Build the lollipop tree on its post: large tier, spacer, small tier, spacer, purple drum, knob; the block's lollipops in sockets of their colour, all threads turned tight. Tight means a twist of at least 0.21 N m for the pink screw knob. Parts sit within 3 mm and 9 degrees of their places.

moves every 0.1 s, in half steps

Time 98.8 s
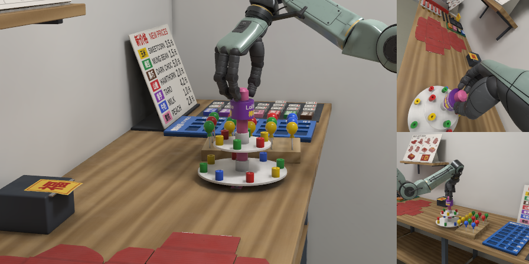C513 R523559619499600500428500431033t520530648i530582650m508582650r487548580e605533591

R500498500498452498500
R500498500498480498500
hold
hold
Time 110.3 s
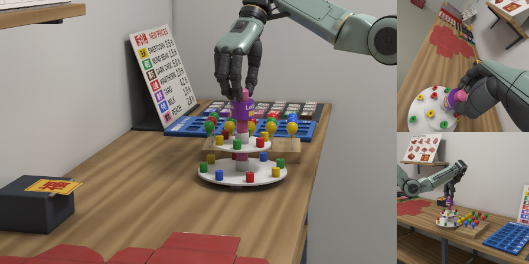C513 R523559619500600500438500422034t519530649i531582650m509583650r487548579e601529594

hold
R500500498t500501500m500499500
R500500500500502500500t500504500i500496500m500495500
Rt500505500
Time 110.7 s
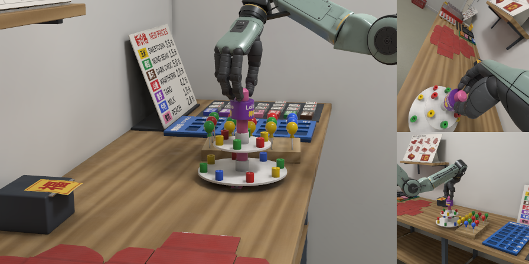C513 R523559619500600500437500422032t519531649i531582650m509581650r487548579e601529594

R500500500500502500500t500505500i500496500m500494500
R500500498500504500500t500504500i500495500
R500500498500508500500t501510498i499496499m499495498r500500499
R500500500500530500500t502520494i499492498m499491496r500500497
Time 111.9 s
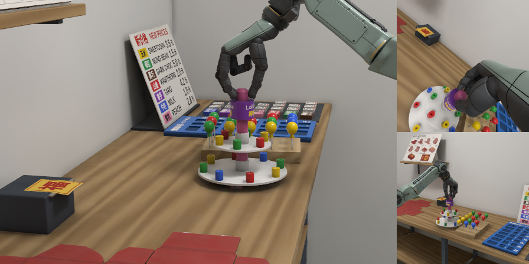C513 R523559618500600499404500527021t518535648i531576649m508576650r487549571e617544575

R500500498502578500500i499495499m500493498r500501497
R498500498500578498500t502513497i499495499
R498500498500576498500r500502498
R498500498502576498500
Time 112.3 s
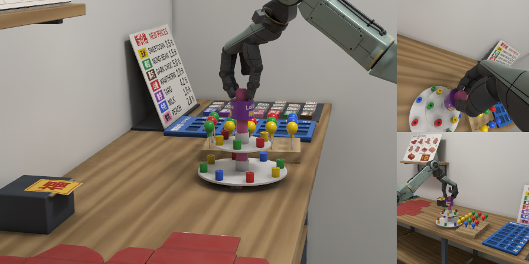C513 R523559618499600499436500576022t519535648i531576650m508576650r487550568e615544569

R498500498502578498500t503512497m499493497
R498502500500582498500t502511498i499496499m499494498
R500502500500582498500t502510498
R500500498500576498500
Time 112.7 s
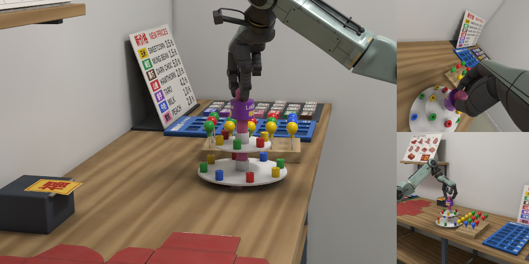C513 R523559618499600500492500600022t519535649i531576650m508576650r487551567e604540567

R500500498500564498500m500495498
R500500500500538498500t501509498
R500500500t501508498i499496499
hold
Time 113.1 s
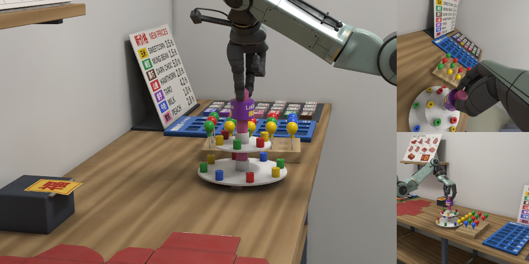C513 R522559618500600500523500597022t519535649i531577650m508576650r487551567e597535567

Rt501505499i499498499m500497499
Rt501504499i500498499r500500501
Rt500502500i500499500m500499500r500500501
Rt499500500i500500501m500501500r500500499
R500500500500498500500t500499500i500501500r500500499
R500500500500494500500m500501500
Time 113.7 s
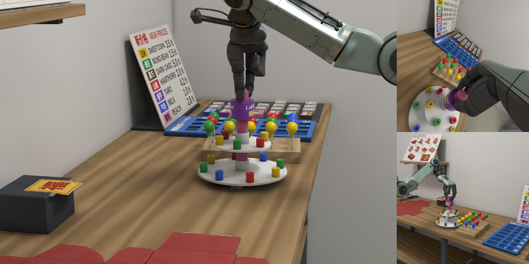C513 R522559618500600500522500598025t519534649i531578650m508578650r487551567e597535567

R500502500500472500500t500499500i500501500m500501500
R500500500500446500500t500497500i500503500m500503500
R502500500500428500500t500495500i500504500m500506500r500499504
R502500498500420502500m500504500r500498506
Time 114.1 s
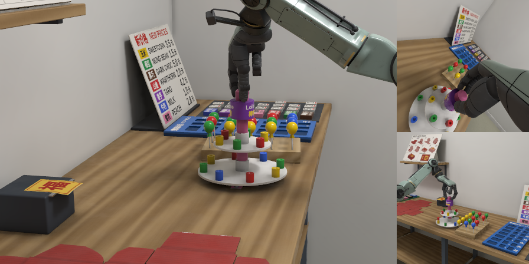C513 R522559618501600500485500599031t519531649i531581650m508581650r487551568e605540567

R502500500500420502500t500498500r500499506
R500500500500422502500r500499507
R500500500500422502500r500499506
R500498500500422500500r500499505
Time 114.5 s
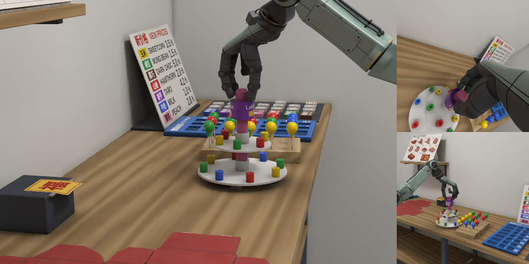C513 R523559618500600500431500572035t519529649i531582650m508583650r487549577e615545569

R500498500498426500500r500499503
R500500502498426502500
R500500502498424502500
R500500502498424500500
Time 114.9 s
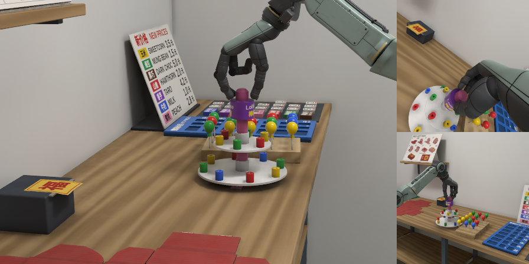C513 R523559618500600500402500522035t519529649i531582650m508583650r487548579e617544576

R500500502498424500500
R500500500498420500500
R500498500498418500500
R498498502498422500500
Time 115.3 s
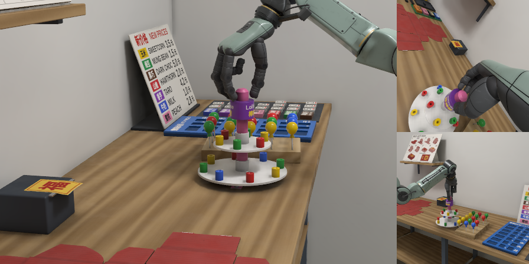C513 R523559618500600501408500462035t519529649i531582650m508583650r487548579e610538586

R500500502498428500500
R500498500498442500500
R500498500498472500500
hold
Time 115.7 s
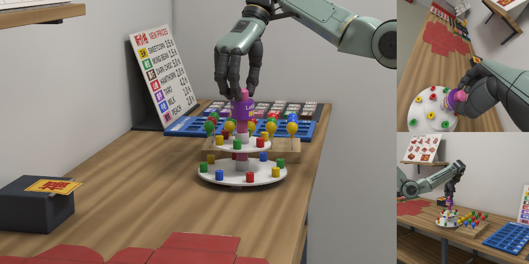C513 R522559619500600500431500428035t519529649i531582650m508583650r487548579e603531593

R502500498500500500500
hold
hold
Rt500504500i500497500m500496500
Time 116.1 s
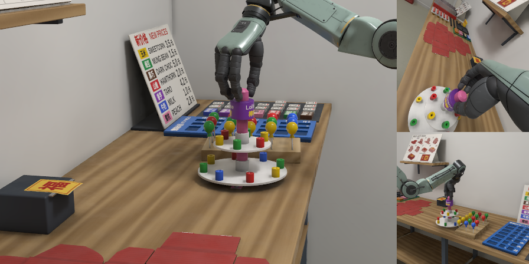C513 R523559618500600500431499428035t519529649i531582650m508583650r487548579e603531593

R498500500500502498500t500506500i500495500m500494500
Rt500506500i500495500
R500500500500502500500t500502500i500498500m500498500
Rt501507498i499498499m500498498r500500499
